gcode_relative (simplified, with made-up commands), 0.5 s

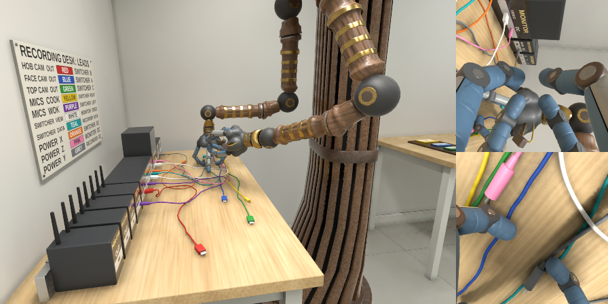R 482 -222 4, 1 0 -100, 100 6 1, 53, tips 0 -36 163, 146 0 157, 2 36 163, -147 0 157. L 440 0 176, 85 -50 -16, 46 56 69, 31, tips 0 25 179, 26 0 179, 0 -25 179, -25 0 179. Base. Camera 303 1178 436, 6 -97 -25, -100 -5 -3

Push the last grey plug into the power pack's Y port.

T1 G91 G1 X3.0 Y-31.0 Z3.1 A0.0 B0.0 C0.0 S44.3
T1 M100 (thumb) 0.0 7.4 -1.0
T1 M100 (middle) -0.9 -9.9 -1.3
T2 G91 G1 X0.0 Y0.0 Z0.0 A0.0 B0.0 C0.0 S31.3
